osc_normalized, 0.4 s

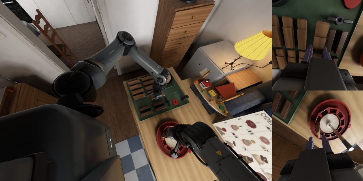R 380 -7 203, 0 1 -100, 80 -60 -1, 30. L 442 297 85, 10 0 -100, -4 -100 0, 33. Base. Camera 180 59 823, 14 42 -90, 95 -32 0

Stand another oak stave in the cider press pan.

[-0.001, 0.314, 0.483, -0.007, -0.003, -0.307, 0.36, -0.128, -0.329, 0.252, -0.111, -0.610, -0.411, 0.99, 0.000, 0.000, 0.000]
